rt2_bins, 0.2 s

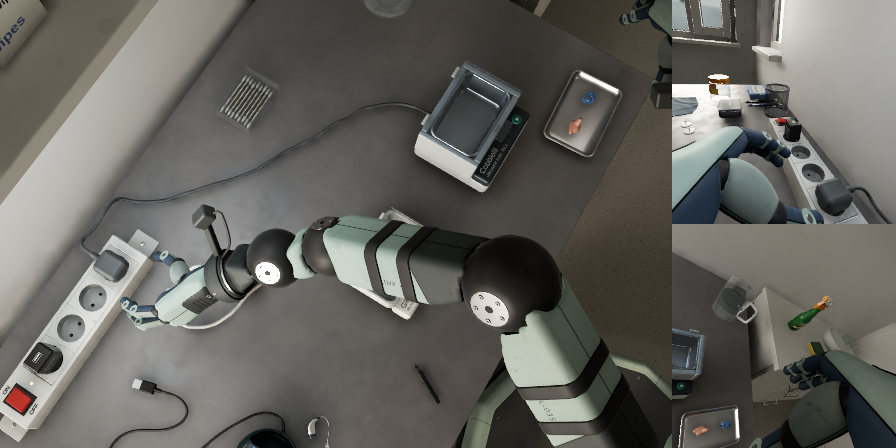R 558 60 292, 0 0 -100, 100 0 0, 81, tips 13 -10 103, 18 89 104, 3 90 105, -11 90 102. L 464 701 116, 55 59 -59, 74 -67 2, 58, tips 13 -4 104, 20 -75 106, 5 -75 106, -8 -34 56. Camera 258 506 1037, 24 -7 -97, -23 -97 1

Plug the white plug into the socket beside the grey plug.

0 128 128 128 128 128 128 0 128 128 128 128 128 128 128 128 128 128 128 128 121 93 135 128 134 143 38 128 129 128 128 127 128 128 127 128 128 128 128
